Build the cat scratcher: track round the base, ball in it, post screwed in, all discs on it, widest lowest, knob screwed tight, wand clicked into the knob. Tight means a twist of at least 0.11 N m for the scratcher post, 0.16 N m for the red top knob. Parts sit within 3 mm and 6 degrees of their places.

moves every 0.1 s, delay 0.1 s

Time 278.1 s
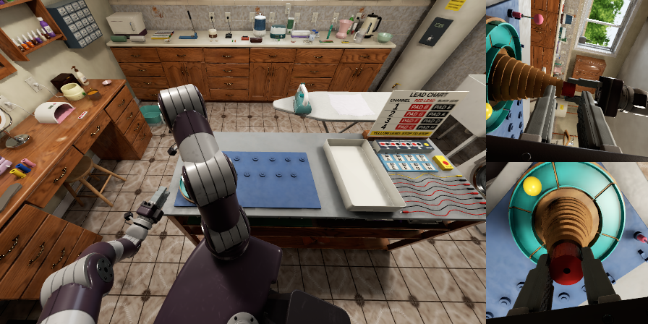C553 R445662377500600500417500556035e467558330 L415665341529500596500400500028e418607254 E431552

R500499499500500500500
hold
hold
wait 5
R501499499500500500515
hold
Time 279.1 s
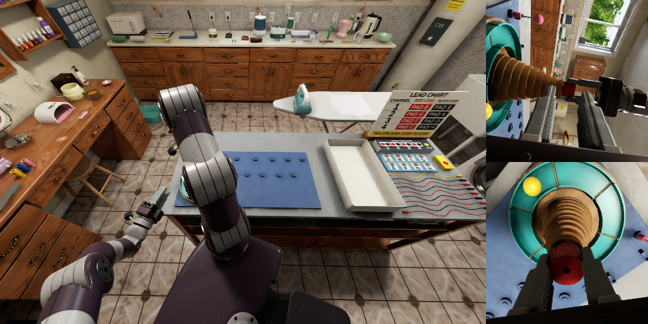C553 R445662377500600500417500556035e467557330 L415665341529500596500400500028e418607254 E431552

hold
hold
hold
R500491498500501500500
R499479498
R488477505502500499500
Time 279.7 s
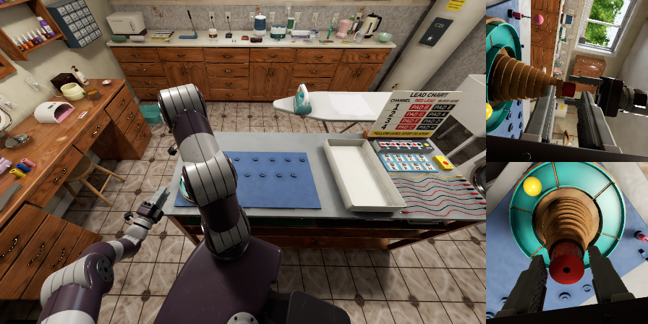C553 R445659377500600500417500557050e468555328 L415665341529500596500400500028e418607254 E431552

R473484517505499497496
R463502527509496494500
R459521532515494491496
R461536531520492489496
R466545527522491489496
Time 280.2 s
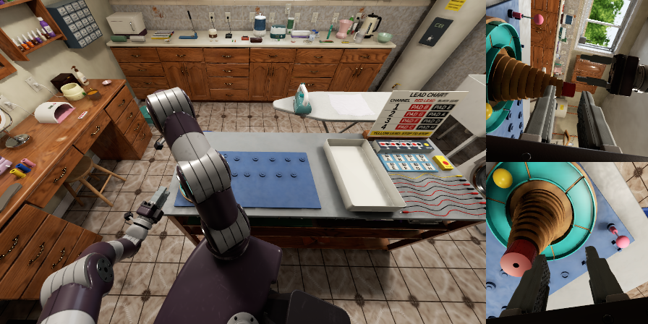C553 R429661389511598517414501551042e453566333 L415665341529500596500400500028e418607254 E431552

R472549525523491489496
R476551526523491490496
R483549528521492493496
R493544529517494495496
R501536526512496497496
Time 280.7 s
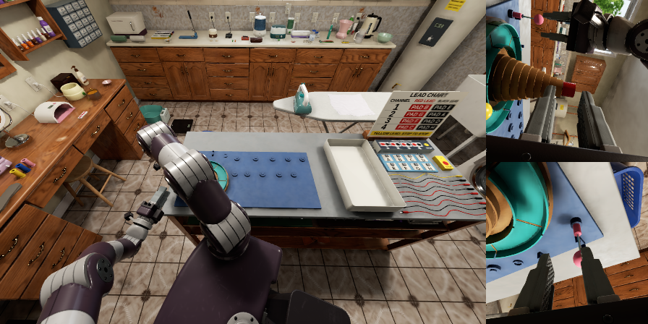C553 R417690406524580555408501539032e439596337 L416665341529500596500400500028e419607254 E431552

R506529521506497499496
R506518513502498500496
R503507504
hold
hold
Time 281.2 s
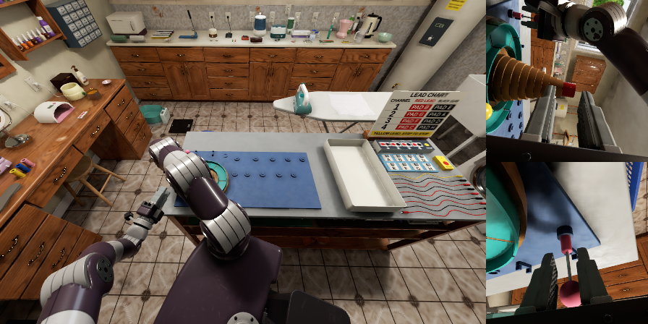C553 R418699412524577559407500537026e439607339 L416665341529500596500400500028e418607254 E431552

hold
R501500500
R501502501
R501504501
R501504500501500500494
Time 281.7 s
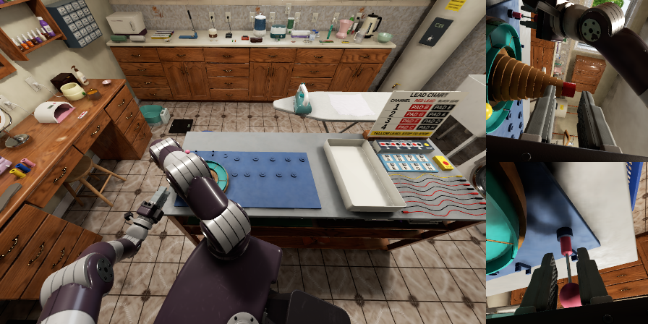C553 R418700413523577560407500536026e439608340 L416665341529500596500400500028e418607254 E431552

R502504501
R502503502
R502503502
R502503502
R502503502
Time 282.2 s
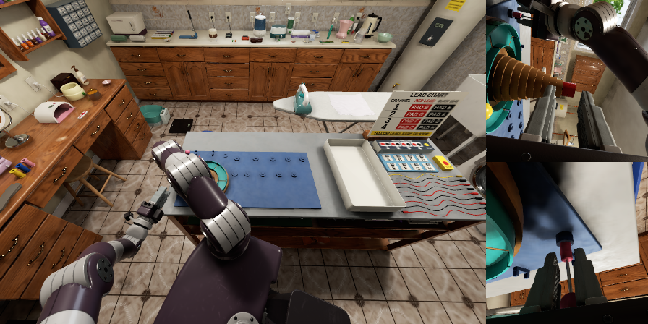C553 R419703415524576560407500536020e439611341 L416665341529500596500400500028e418607254 E431552

R502502502
R502503502
R502503502
R502502501
hold
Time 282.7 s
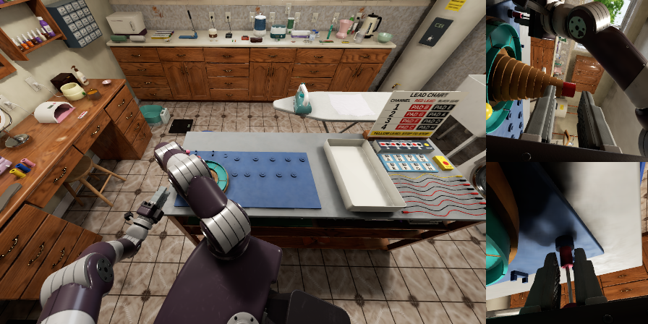C553 R420705416524576560407500536020e440614342 L416665341529500596500400500028e418607254 E431552

hold
hold
R500498499500500501494
hold
R501499499500500500495
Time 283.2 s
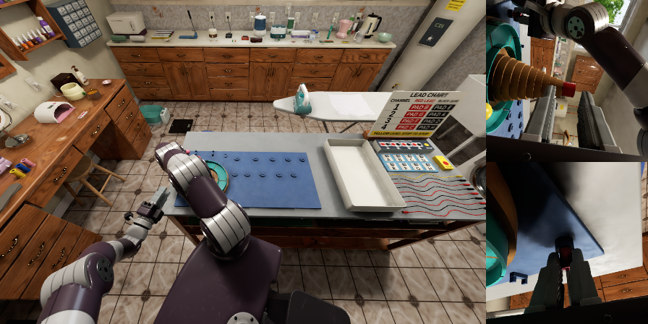C553 R419705416523577560407499536014e440614342 L416665341529500596500400500028e418607254 E431552

hold
hold
hold
R501488498500500500496
R501476498
R503465496
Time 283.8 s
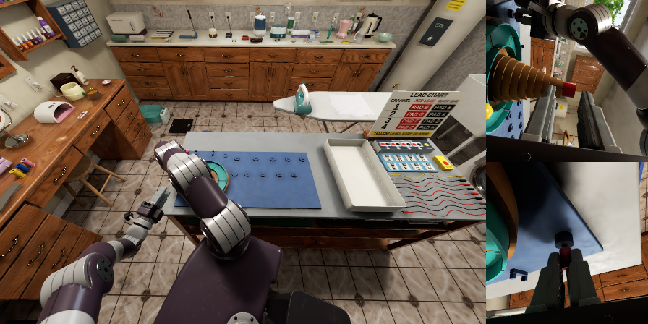C553 R420700416523576560407499536013e440610341 L416665341529500596500400500028e419607254 E431552

R506457492
R511449485500498500500
R516443479499493500500
R518440476499482499500
R517440474499472499500
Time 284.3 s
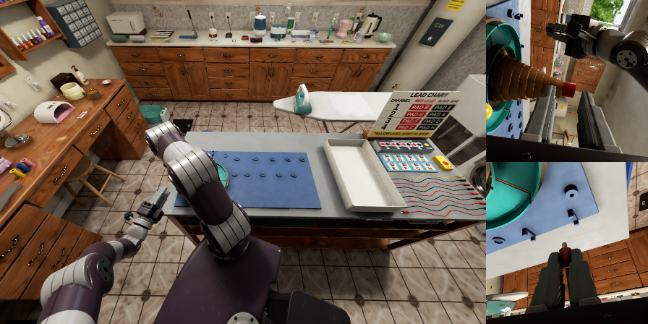C553 R425673409514576563403499522013e449581333 L416665341529500596500400500028e419607254 E431552

R517444471499465499504
R518450468499462500500
R523462461499462500500
R527476455499465500500
R523490461498475499500e531490469
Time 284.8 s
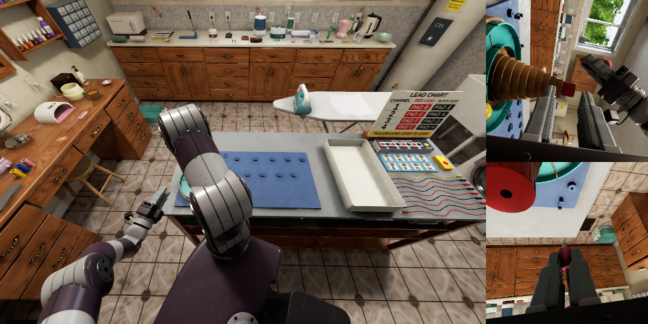C553 R435650391472576559410500457013e475559310 L415665341529500596500400499028e418607254 E431552

R516498473499484499500e516490486
R511500481500489500500
R511501483500491500500
R512502483500494500500
R512503484500497500500
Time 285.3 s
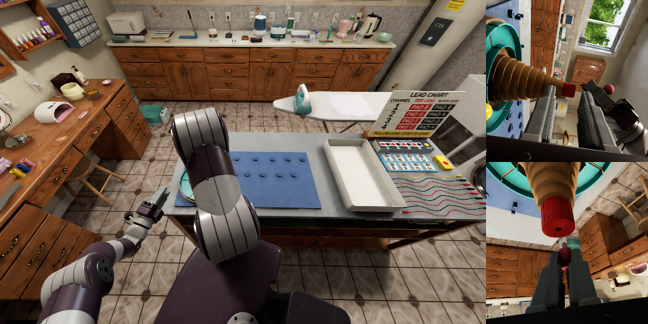C553 R443650380461576551420500439013e481554305 L415665341529500596500400500028e418607254 E431552

R508502490
hold
hold
R500499499
hold
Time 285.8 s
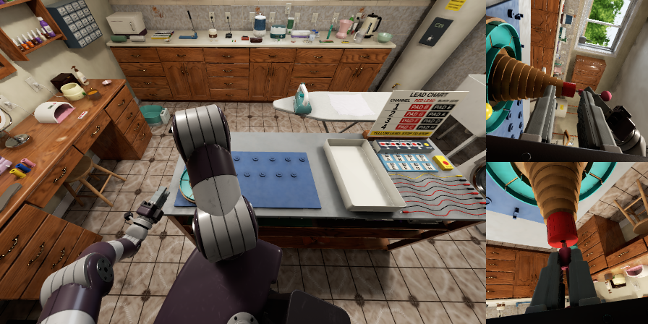C553 R445651378461577551421500439013e482553306 L415665341529500596500400500028e418607254 E431552

R500499499e499499503
R500500500e498498506
R501501500
R501501499
R501501499
